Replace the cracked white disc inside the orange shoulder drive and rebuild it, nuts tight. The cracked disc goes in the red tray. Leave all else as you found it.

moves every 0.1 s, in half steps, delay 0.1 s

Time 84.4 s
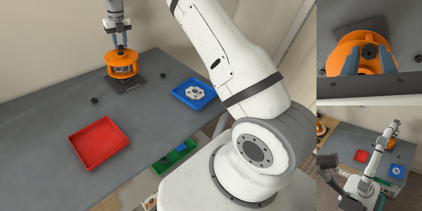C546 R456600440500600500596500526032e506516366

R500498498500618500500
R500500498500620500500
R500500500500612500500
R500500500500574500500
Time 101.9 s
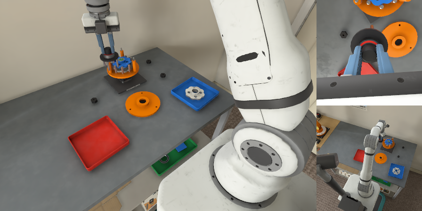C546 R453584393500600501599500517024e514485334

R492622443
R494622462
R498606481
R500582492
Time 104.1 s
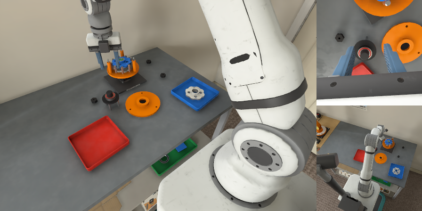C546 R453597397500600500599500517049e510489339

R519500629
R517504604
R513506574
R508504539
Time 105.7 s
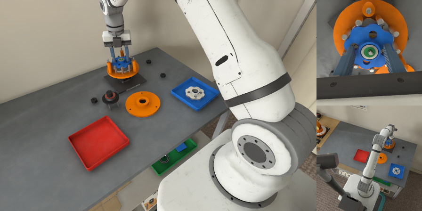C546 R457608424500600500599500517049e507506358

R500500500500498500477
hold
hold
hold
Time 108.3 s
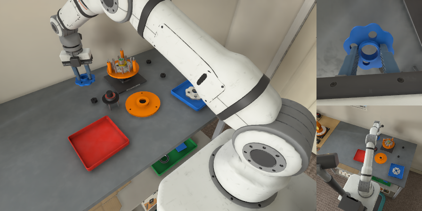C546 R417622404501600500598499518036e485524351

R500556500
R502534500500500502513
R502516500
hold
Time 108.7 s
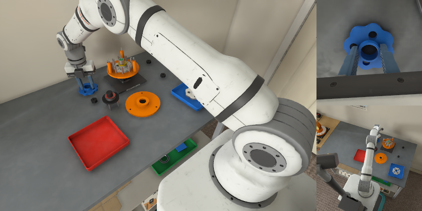C546 R417633404500600500598500518040e482531353

hold
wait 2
R500478500
R500452500500500500492
R500418500
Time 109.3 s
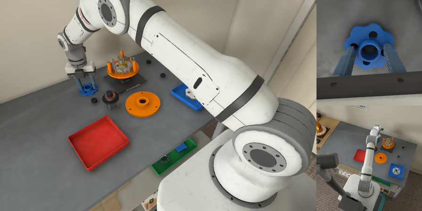C546 R417633404500600500598500518049e482530353

R502396498
R511378504
R526376512
R554392526
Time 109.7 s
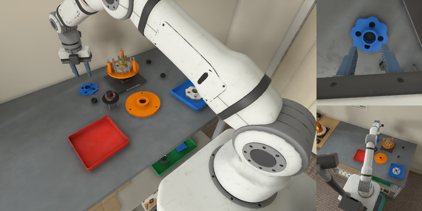C546 R419610405500600500598500518041e488517350

R578418537
R602450549
R615476553
R619494554
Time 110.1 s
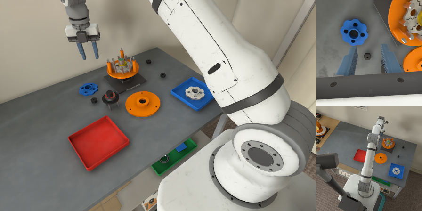C546 R435595413500600500598501518041e500506352

R610502550
R586510539
R560514527
R532512515
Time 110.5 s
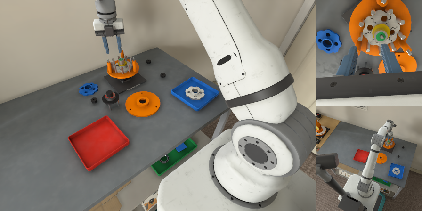C546 R455596422499600500598501518041e509502355

hold
hold
hold
hold
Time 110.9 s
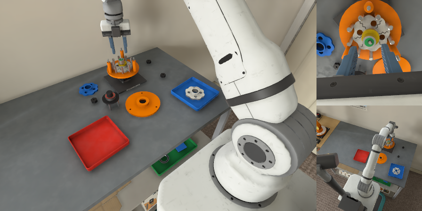C546 R457597424500600500598500518041e509502356

R500520498
R500538498502502500500
R500552498
R500548500
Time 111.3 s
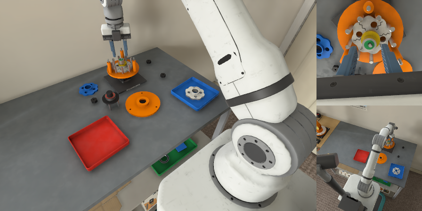C546 R457604423500600500599500517041e508504357

R500538500500500500500
R500526500
R500512500
hold
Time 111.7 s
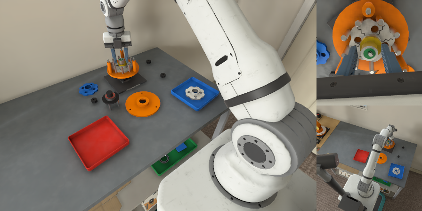C546 R457610424500600500599500517041e507506358

hold
R500500500500500500476
hold
hold
hold
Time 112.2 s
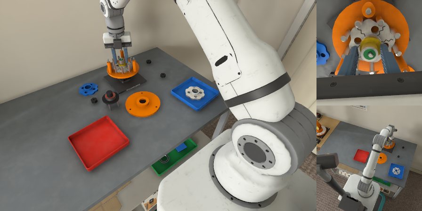C546 R457610424500600500599500517029e507506358

hold
hold
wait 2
R500482500
R500466500
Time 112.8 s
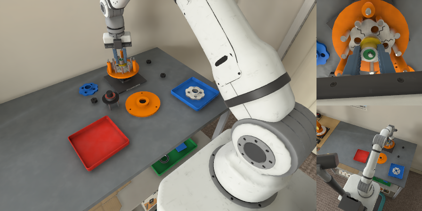C546 R457609424500600500599500517027e507506358

R500448500
R500444498
R504440499
R513442497
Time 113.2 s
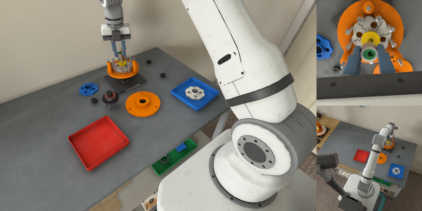C546 R457598423500600501599500517027e509502355

R541460492
R571480485
R607492478
R626498474
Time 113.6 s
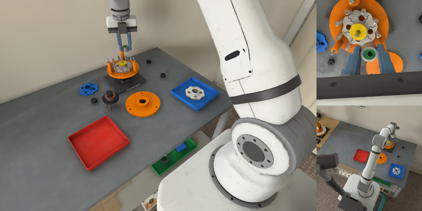C546 R470593421500600501599500517027e517494351

R633518473
R624544476
R601582479
R577610484
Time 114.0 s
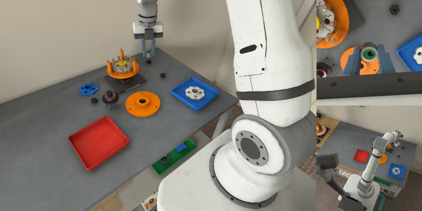C546 R494601417499600501599501517027e528487349

R549630490
R530632494
R515612497
R507586497
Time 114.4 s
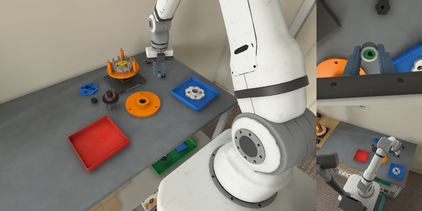C546 R502626415500600500599500517027e527497360

R500556500
R500536500500500500514
R500516500
hold
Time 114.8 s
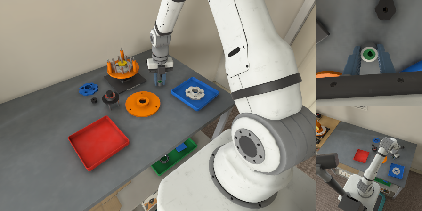C546 R502635415500600500599500517028e525502364

hold
hold
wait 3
R500476500
R500452500500500500510
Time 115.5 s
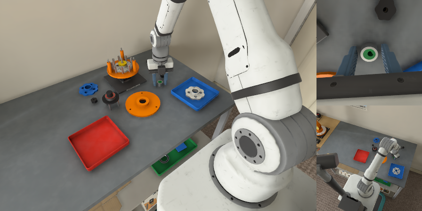C546 R502635415500600500599500517041e525502364

R500416500
R498394500
R487376503
R472374506
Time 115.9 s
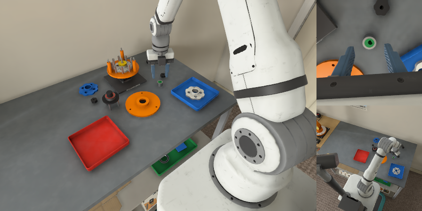C546 R502617415500600500599500517051e529491354

R442390512
R417414517
R387448523
R373476528
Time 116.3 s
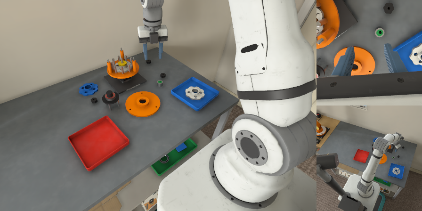C546 R489596418500600500599500517051e525489349

R369496529
R378504527
R404512520
R434516512
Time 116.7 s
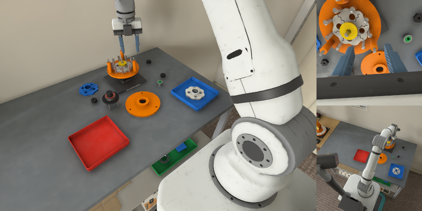C546 R467595422501600500599499517051e515497353

R466512507
hold
hold
hold
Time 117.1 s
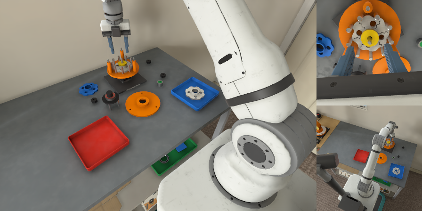C546 R458597424500600500599500517051e509502356

hold
R502516500
R502534500
R502548500
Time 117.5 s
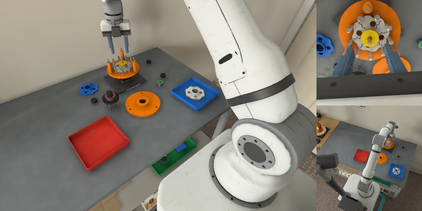C546 R458598424500600500599500517051e509502356

R500548500
R502542500
R500538500
R500530500
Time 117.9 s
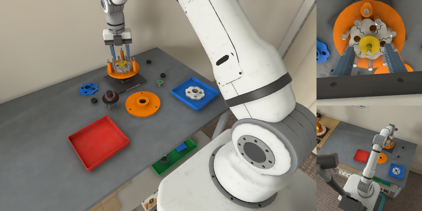C546 R458607424500600500599500517051e508506358

R500520500
R500510500
hold
hold
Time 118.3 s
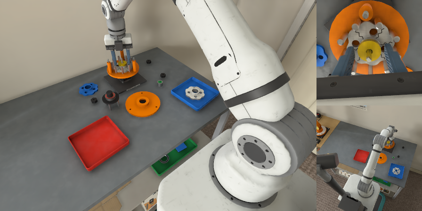C546 R458612424500600500599500517051e507508359

R500500500500500500477
hold
hold
hold
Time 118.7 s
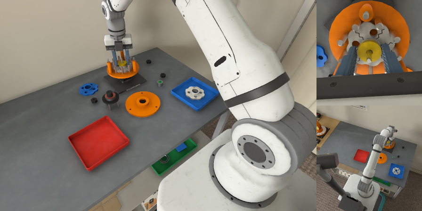C546 R458612424500600500599500517038e507508359

hold
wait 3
R500482498
R500466498
R500454498
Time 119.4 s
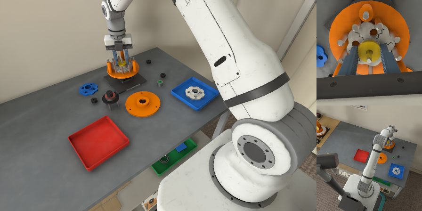C546 R458610424500600500599500517037e507506358

R502452500
R502444500
R505438503
R524444513
